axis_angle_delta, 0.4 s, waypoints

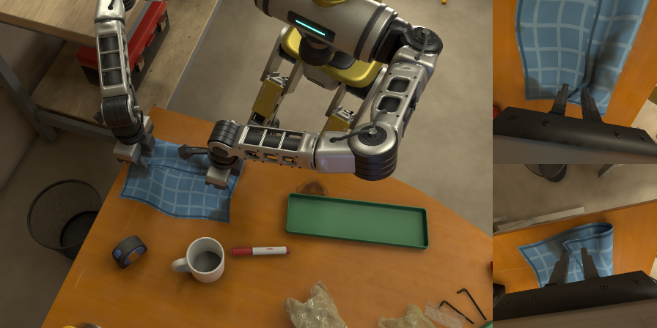R 495 -215 27, -3 8 -100, -95 -30 1, 24. L 436 -26 30, 2 -8 -100, -95 -30 1, 24. Base. Camera 798 260 1018, -39 -23 -89, -55 84 2

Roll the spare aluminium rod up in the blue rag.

right position: 1.1 0.3 1.3; rotation: 0.21 -0.95 0.23 0.1; gripper: 2.8
left position: 1.1 0.3 1.2; rotation: -0.43 -0.90 0.04 0.5; gripper: 2.8
base: 0.0 0.0 0.0
